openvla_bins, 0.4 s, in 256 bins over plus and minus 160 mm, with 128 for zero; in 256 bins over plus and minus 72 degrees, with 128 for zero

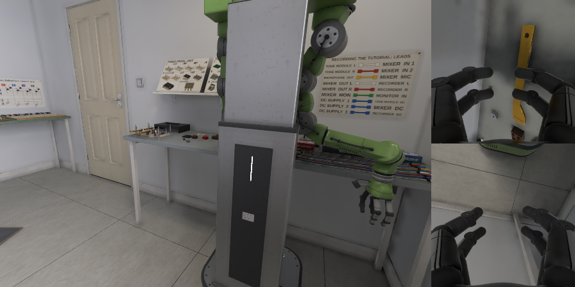R 610 281 774, -2 97 24, 23 -23 95, 60, tips 18 -38 147, 18 38 147, -18 38 147, -18 -38 147. L 211 -86 1502, 11 66 74, -20 75 -63, 28, tips 19 22 131, 18 -22 131, -18 -22 130, -18 22 131. Base. Camera 1107, 2 -97 -24

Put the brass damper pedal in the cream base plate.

128 128 128 128 128 128 121 128 128 128 128 128 128 128 128 128 128 128 128 87 124 134 124 129 129 57 128 128 128 128 128 128 128 128 128 128 128 128 128 128 128
